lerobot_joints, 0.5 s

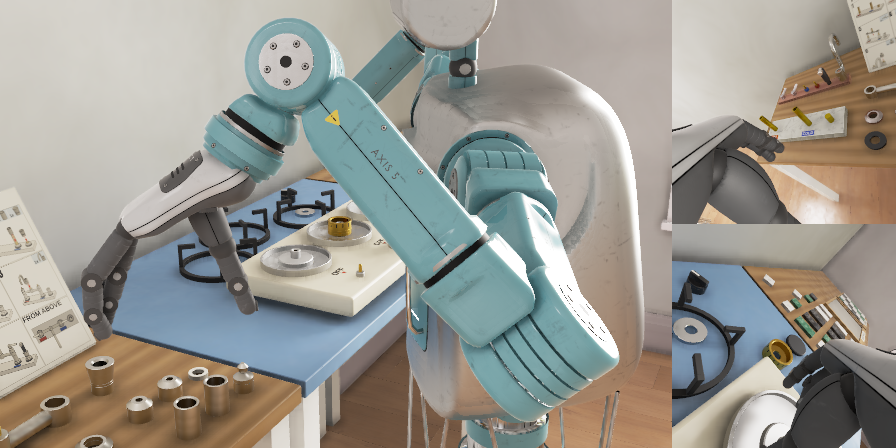R joints 31 123 -65 114 66 -60 126, 217 -667 107, 0 1 -100, -30 -95 -1, 50, tips 15 2 125, 15 91 125, 6 44 74. L joints 13 81 43 115 79 -105 29, 389 488 341, 0 0 -100, -97 -25 0, 96, tips 15 12 123, 21 -106 124, 4 -106 125. Torso joints 262. Base. Camera 250 1107 628, 1 -95 -33, -100 0 -2
{"right_j1.pos": 31.0, "right_j2.pos": 122.6, "right_j3.pos": -65.2, "right_j4.pos": 114.1, "right_j5.pos": 66.3, "right_j6.pos": -59.5, "right_j7.pos": 126.2, "right_grip.pos": 52, "right_thumb_x.pos": 14.8, "right_thumb_y.pos": 2.2, "right_thumb_z.pos": 124.5, "right_index_x.pos": 15.3, "right_index_y.pos": 91.2, "right_index_z.pos": 125.5, "right_middle_x.pos": 6.2, "right_middle_y.pos": 43.8, "right_middle_z.pos": 73.8, "left_j1.pos": 13.1, "left_j2.pos": 81.1, "left_j3.pos": 42.6, "left_j4.pos": 115.3, "left_j5.pos": 79.0, "left_j6.pos": -104.6, "left_j7.pos": 29.3, "left_grip.pos": 100, "left_thumb_x.pos": 15.2, "left_thumb_y.pos": 12.0, "left_thumb_z.pos": 123.1, "left_index_x.pos": 21.2, "left_index_y.pos": -105.7, "left_index_z.pos": 124.2, "left_middle_x.pos": 4.1, "left_middle_y.pos": -106.2, "left_middle_z.pos": 125.3, "t1.pos": 261.8, "forward.pos": 0.0, "left.pos": 0.0, "turn_left.pos": 0.0}

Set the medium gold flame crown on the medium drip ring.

{"right_j1.pos": 32.0, "right_j2.pos": 115.4, "right_j3.pos": -80.1, "right_j4.pos": 83.1, "right_j5.pos": 75.6, "right_j6.pos": -28.9, "right_j7.pos": 90.9, "right_grip.pos": 52, "right_thumb_x.pos": 14.9, "right_thumb_y.pos": 2.3, "right_thumb_z.pos": 124.6, "right_index_x.pos": 15.4, "right_index_y.pos": 91.4, "right_index_z.pos": 125.5, "right_middle_x.pos": 6.2, "right_middle_y.pos": 43.8, "right_middle_z.pos": 73.9, "left_j1.pos": 13.1, "left_j2.pos": 81.1, "left_j3.pos": 42.5, "left_j4.pos": 115.3, "left_j5.pos": 79.0, "left_j6.pos": -104.6, "left_j7.pos": 29.3, "left_grip.pos": 100, "left_thumb_x.pos": 15.1, "left_thumb_y.pos": 12.0, "left_thumb_z.pos": 123.1, "left_index_x.pos": 21.2, "left_index_y.pos": -105.7, "left_index_z.pos": 124.2, "left_middle_x.pos": 4.1, "left_middle_y.pos": -106.2, "left_middle_z.pos": 125.3, "t1.pos": 261.8, "forward.pos": -0.1, "left.pos": -0.1, "turn_left.pos": 0.0}
